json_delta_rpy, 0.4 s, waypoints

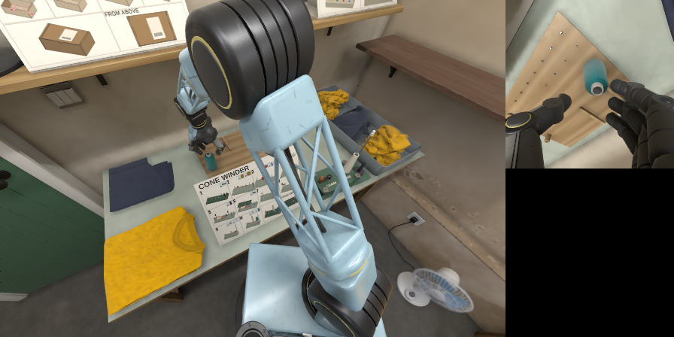R 589 459 940, 17 -2 -99, 28 96 3, 58, tips 0 -41 176, 30 40 178, 0 40 178, -30 40 178. Base. Camera 13 210 1595, 59 5 -81, 9 -100 0

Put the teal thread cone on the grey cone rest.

{"arm": {"position": {"x": -3.4, "y": 14.4, "z": -5.6}, "rotation": {"roll": 0.1, "pitch": -0.3, "yaw": 1.0}, "thumb": {"thumb_x": 0.0, "thumb_y": -0.4, "thumb_z": 0.0}, "index": {"index_x": 0.0, "index_y": -0.1, "index_z": 0.0}, "middle": {"middle_x": 0.0, "middle_y": 0.3, "middle_z": 0.1}, "ring": {"ring_x": 0.0, "ring_y": 0.2, "ring_z": 0.0}}, "base": {"forward": -0.1, "left": 0.0, "turn_left": 0.0}}
